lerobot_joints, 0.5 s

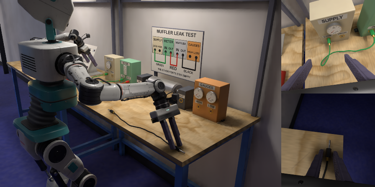R joints 102 114 -109 105 -128 84 92, 223 -721 21, -5 -51 -86, -99 10 0, 30. L joints 86 68 -71 119 -110 86 43, 517 318 167, 54 5 -84, -7 -99 -10, 100. Torso joints 335. Base. Camera -543 -1283 585, 66 67 -33, 71 -70 0
{"right_j1.pos": 101.9, "right_j2.pos": 114.2, "right_j3.pos": -108.9, "right_j4.pos": 105.5, "right_j5.pos": -127.6, "right_j6.pos": 83.7, "right_j7.pos": 91.8, "right_grip.pos": 23, "left_j1.pos": 86.4, "left_j2.pos": 67.9, "left_j3.pos": -70.7, "left_j4.pos": 119.1, "left_j5.pos": -110.2, "left_j6.pos": 85.9, "left_j7.pos": 43.5, "left_grip.pos": 78, "t1.pos": 334.6, "forward.pos": 0.0, "left.pos": 0.0, "turn_left.pos": 0.0}

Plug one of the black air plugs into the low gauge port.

{"right_j1.pos": 102.5, "right_j2.pos": 114.2, "right_j3.pos": -110.7, "right_j4.pos": 105.2, "right_j5.pos": -128.3, "right_j6.pos": 82.5, "right_j7.pos": 92.4, "right_grip.pos": 0, "left_j1.pos": 86.4, "left_j2.pos": 67.8, "left_j3.pos": -70.8, "left_j4.pos": 119.1, "left_j5.pos": -110.2, "left_j6.pos": 85.9, "left_j7.pos": 43.6, "left_grip.pos": 78, "t1.pos": 334.7, "forward.pos": -0.1, "left.pos": 0.0, "turn_left.pos": 0.0}
